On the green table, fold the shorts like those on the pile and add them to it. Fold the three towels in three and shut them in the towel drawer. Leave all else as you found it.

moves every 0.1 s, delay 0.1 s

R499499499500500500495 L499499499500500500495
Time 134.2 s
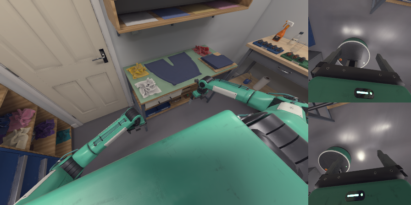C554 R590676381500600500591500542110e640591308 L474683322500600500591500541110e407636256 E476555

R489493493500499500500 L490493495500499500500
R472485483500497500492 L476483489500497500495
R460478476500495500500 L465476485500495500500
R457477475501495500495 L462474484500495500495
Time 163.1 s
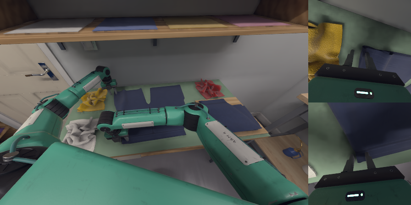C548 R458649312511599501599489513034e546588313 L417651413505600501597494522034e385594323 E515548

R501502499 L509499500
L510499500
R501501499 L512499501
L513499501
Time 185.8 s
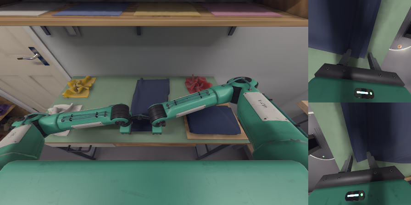C552 R506648318500599514498486599045e596578331 L468648318500599513502513401054e376601297 E500552

R501502501501500500494 L500503503501500501493
R501502502501500500500 L500503504
R501501503501500500490 L500503504502500500490
R500501504501500500490 L500503506503500500490
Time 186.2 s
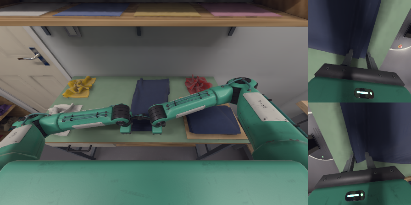C552 R506649318500599515498485599034e596579331 L468649319500599514502514401042e376602298 E500552

R500501502501500500496 L500502504502500500493
R501501503 L500503505502499500500
R501502503501500500492 L500503505502499500490
R501501503502500500500 L500502504502500500500
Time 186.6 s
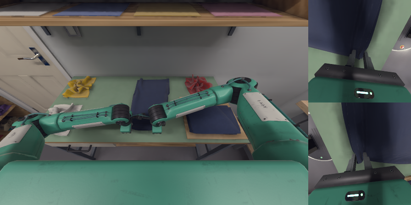C552 R506649320499599516498484599022e596579331 L467649320500599516502516401025e376602298 E500552

R501502504502500500493 L500502503502500500494
R501502504 L500503504
R501502504502501500500 L500503504501500500493
R501502505 L500503504501500500493
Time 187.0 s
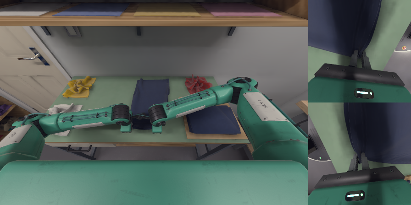C552 R506649320499598518497482598012e596578332 L468648322500598519502519402014e376602298 E500552

R501502505502500500494 L498504505501500501500
R500502505502500500494 L497504504501500501500
R499504503 L497504504
hold
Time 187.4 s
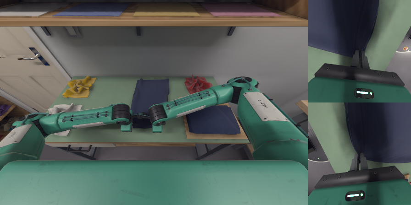C552 R506648322499598520498480598006e595578332 L468648323501598520502520402007e376601298 E500552

hold
hold
R500495500 L498495501
R499486499 L498486500
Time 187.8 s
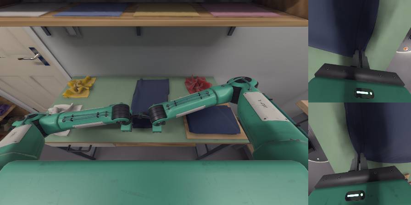C552 R506648322499598521498479598006e595578332 L468648323501598520502520402007e376601298 E500552

R500479497500500500490 L498479498
R500474495 L500474496
R501472495e499483503 L501472494
R501470496499500499500e499480504 L501470495499500501500
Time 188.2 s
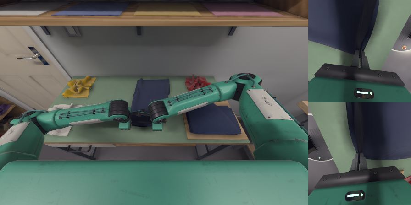C552 R506639320499598521498479598004e596574332 L468639322500598520502520402007e376599299 E500552

R501467495498500499500e499481503 L500467495
R501465495498500500500e501481502 L500465495498500500500e501476515
R501463495498500500500e502478502 L500462494e497462518
R501464495 L500463495e498457518
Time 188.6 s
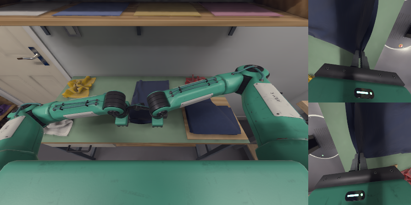C552 R507625319499598519498481598004e596566333 L468625320500598519502519402007e377592304 E500552

R501476496499500500500 L500476496499499500500e500470511
R501491498 L501491498
L500499499499500500500
hold
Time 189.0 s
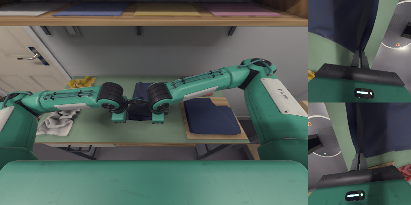C552 R506617318499598517498483598004e596559334 L468617319500598518502518402007e376580309 E500552

L500499499
hold
hold
R501487501498500500500 L501487500498500501500e499483506
R501474503497500500500 L501474502497500501500e501471510
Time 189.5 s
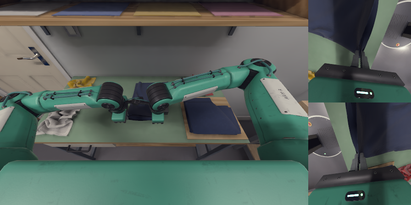C552 R507617318499599517498483599004e596559334 L468617319500599517502517401007e376580309 E500552

R501468504496500500500 L501468503497500500500e500468508
R501470502496500500500 L501469502496500500500e500467506
R500469503496500500500 L500468502496500500500e501470505
R501470503496500499500 L500469501496500500500e502480504
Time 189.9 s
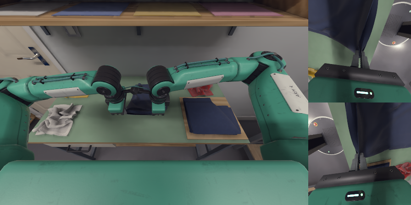C552 R507604320499599511498489599004e598553333 L468604321500599512502512401007e376566313 E500552

R501469503496500499500 L500469502496500500500e502480503
R501469503496500500500 L501469502496500500500e500470502
R501469503496500500500e502491499 L501469502496500500500e500470501
R501469503496500500500e500488499 L501470502496500500500e501477500
